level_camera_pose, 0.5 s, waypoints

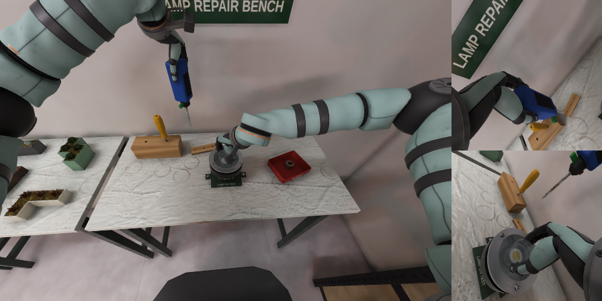R 3 406 343, 0 100 0, -60 0 80, 49, tips 13 7 105, 17 69 106, 4 69 106. L -120 177 435, -2 100 -2, -6 -2 -100, 36, tips 5 -12 104, 19 -59 105, 4 -63 105. Base. Head -4 40. Camera 536, 1 74 67, 100 -1 0
R501602336500600500440500580049t500500500i500500500m500500500 L470544359498600498494498400036t500500500i500500500m500500500 B500500500 E500500

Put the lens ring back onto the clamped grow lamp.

R501602336500600501440500580034t500507500i500496500m500497499 L470544359498600498494498400021t506467491i498520493m500511497
